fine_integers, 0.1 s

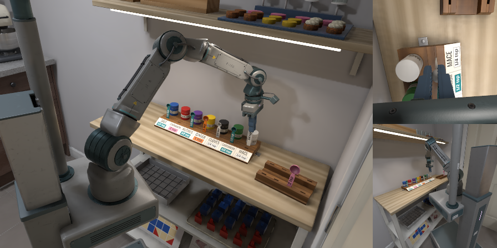R 650 -48 977, 6 -13 -99, -92 -39 0, 8. Base. Camera -135 -684 1544, 50 71 -50, 84 -55 6
65045,-4849,97669,25471,-16918,1928,829,0,0,0

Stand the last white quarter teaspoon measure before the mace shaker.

64930,-4255,96857,25481,-16937,1890,14,6,2,-1
